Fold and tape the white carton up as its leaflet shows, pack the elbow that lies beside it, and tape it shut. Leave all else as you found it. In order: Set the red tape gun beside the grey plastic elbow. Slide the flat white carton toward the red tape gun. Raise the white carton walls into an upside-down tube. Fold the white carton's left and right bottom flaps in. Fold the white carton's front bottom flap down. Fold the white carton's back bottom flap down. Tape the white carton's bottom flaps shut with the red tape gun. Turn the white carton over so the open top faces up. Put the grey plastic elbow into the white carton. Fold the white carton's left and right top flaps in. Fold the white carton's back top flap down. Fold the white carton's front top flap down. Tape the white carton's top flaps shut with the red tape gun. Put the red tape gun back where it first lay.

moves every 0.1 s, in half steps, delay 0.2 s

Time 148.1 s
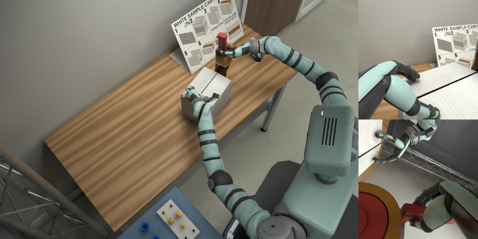C560 R542771493417527549445468423016t504525603i517550604m505556606e651784455 L515807460537574557578509438067t516499605i518420605m504419605e531790348

hold
Rm498481490
hold
R501500496500500500500 L503506496
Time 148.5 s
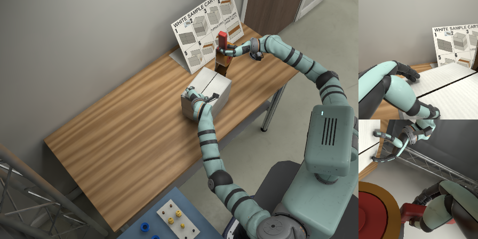C560 R542770493417527549445468423016t506524604i518550604m506556606e651784456 L515807460537574557578509438067t516499605i518420605m504419605e531790348

R500508498502500498500t522536482m502483492 L503510494498502500500
R500514498502500498500 L503514492498504500500e490496496
R500518498502500498500 L503518492e487496494
R500514498500500502500t521536482m502482491 L501516492498502500500e492496497
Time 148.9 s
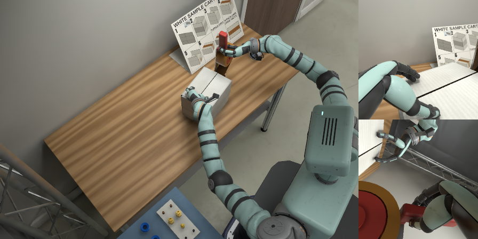C560 R542771493417527549444471422017t505523604i518548604m501556606e651783456 L516807459537574556578509438067t516499605i518420605m505419605e531790348

R498504498491500509500
R499500496482500511500
R497498495480500513500m499481490
R495496495482500513500
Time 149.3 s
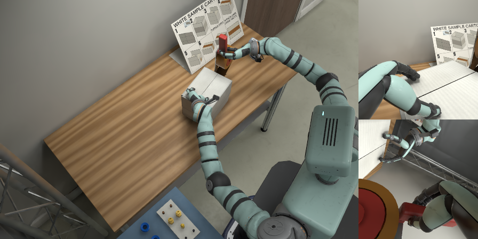C560 R542774493417526550444471422017t508523604i518549604m505555606e651786455 L516808459538574556577509437066t519498605i518420605m506418605e529790346

R497496493481500515500
R497490493484500514500
R497482495m498479489
R499474496
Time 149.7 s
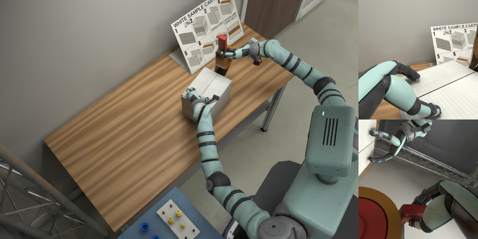C560 R542774493415525546447457427017t505523604i518549604m506556606e649791452 L516808459538574556577509437066t519498605i518420605m506418605e529790346

R499472496t523536482m499481491
R499470496i499490496m501483492
R499470496
R499478496
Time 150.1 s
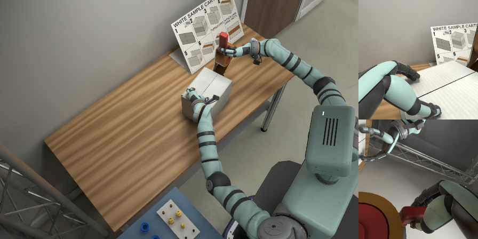C560 R542771493415525546448454428017t502523603i517547604m502556606e649789453 L516808459538574556577509437066t519498605i518420605m506418605e529790346

R499488496
hold
hold
R500492500502500498500e501488506
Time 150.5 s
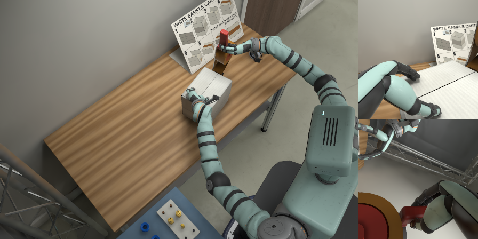C560 R542767493415525546448454428017t502523603i517547604m502556606e649787454 L516808459538574556577509437066t519498605i518420605m506418605e529790346

R502490502507500493500
R504490503509500491500i500490495m502481490
R504488503514500490500
R504484503518500487500
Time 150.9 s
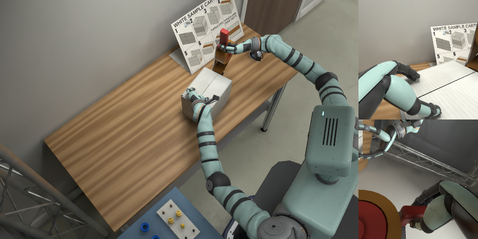C560 R542766493416526547446459426017t504523603i517548604m502556606e650784456 L516808459538574556577509437066t519498605i518420605m506418605e529790346

R502478502523500483500t520536482i499486494m499481490
R495480493527500480500
R488484484525500480500
R484488473518500487500i498484493m503485493
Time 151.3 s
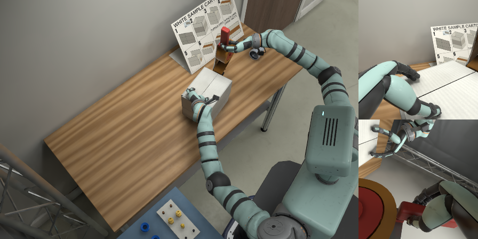C560 R543764494419527551443477421017t511523604i519550605m504555606e652777458 L516808459538574556577509437066t519498605i518420605m506418605e529790346

R479494468509500493500
R475498466505500495500
R475496464507500497500t514536482i497484492m501483492e491480507
R475496464507498497500
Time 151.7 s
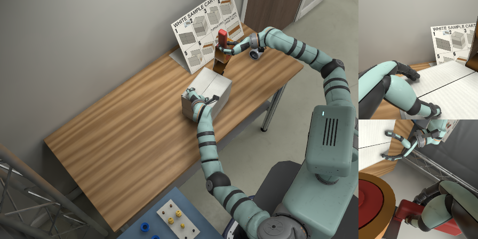C560 R540762490422528556441497419018t514522604i519550605m503554605e652769460 L516808459538574556577509437066t519498605i518420605m506418605e529790346

R477498464505498495500
R475498464505500495500i501486494m500483491
R473498463505500497500
R475500466505500497500
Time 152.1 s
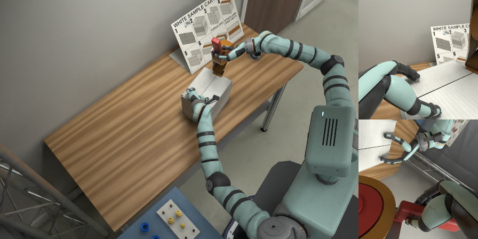C560 R535762483423528557442505419018t512522605i515551604m504555605e650764462 L516808459538574556577509437066t519498605i518420605m507418605e529790346

R475500464505500497500
R475502464505500497500
R477504466505500495500
R477508468505500495500
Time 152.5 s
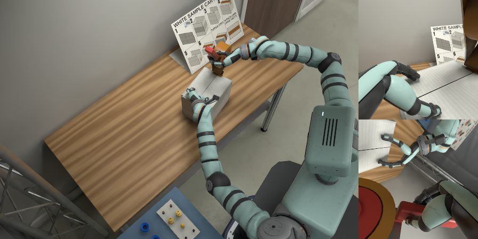C560 R530762476424527560442513420019t512522604i518550604m505556605e646762463 L516808459538574556577509437066t519498605i518420605m507418605e529790346

R476510470505500495500
R478510472505498495500
R478508472505500495500
R478508470507500495500
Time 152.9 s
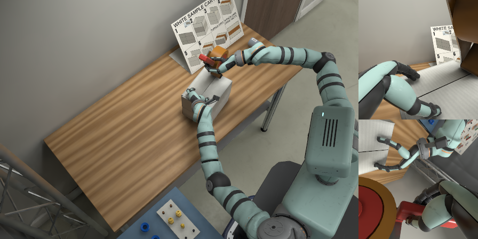C560 R525764469426527561442521421018t512522604i518551604m505556606e640762463 L516808459538574556577509437066t519498605i518420605m507418605e529790347

R480508473507500497500
R487504482502500498500
hold
hold
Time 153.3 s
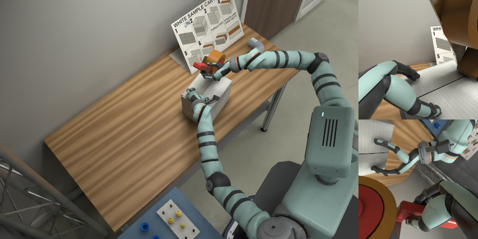C560 R521766463427526563444530423018t512522604i518551604m505556606e634763463 L516808459538574556577509437066t519498605i518420605m507418605e529790347

hold
L502470502e481472503
L505436505498500502500t494504500i500499500m498501501e467452505
L518444501504500515500t498504500i500497500m499499500e480474501
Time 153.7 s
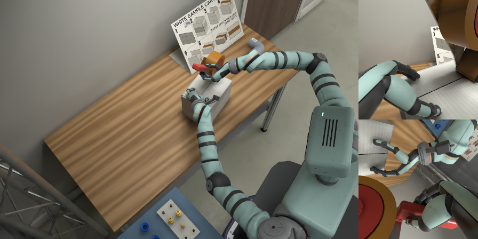C560 R520766462427526563444531423018t512522604i518551604m504556606e633763463 L516808459538574556577509437067t517499605i518420605m506418605e529790347

L529478494508498528500t499507500i500494500m499494500
L531494495511498534500t500508499i500493499m499492500
L531498497511498536500i500495499e507518493
L531500497511498534500t500503499e501510494
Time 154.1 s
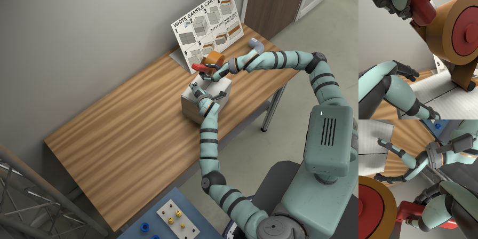C560 R520766463427527563444531423018t512522604i518551604m504556606e633763463 L520799459526577559575522438078t513506604i518414605m503415606e525786346

L529500496511498534500e507514495
L529500494511498534500e512514498
L531502495511496534500e508506499
L533502497513496534500e506500503
